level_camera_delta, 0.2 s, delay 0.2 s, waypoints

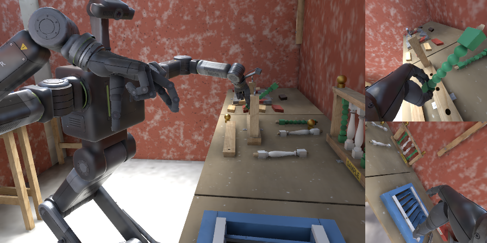R -81 131 519, 26 94 -22, 96 -22 19, 96, tips 15 -12 123, 23 106 124, 6 106 125, -10 40 66, -22 39 60. L 332 330 1424, 26 97 0, -21 5 -98, 20, tips 15 -28 124, 23 -63 125, 5 -63 125, -10 -43 56, -22 -42 51. Base. Camera 1267, -2 27 96, 100 6 0

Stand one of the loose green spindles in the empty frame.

R501500501500500500500t500500500i499500500m499500500r500500500l500501501 L501501501500500501485t503471489i498516494m500513494r500500500l501500500 B491450525
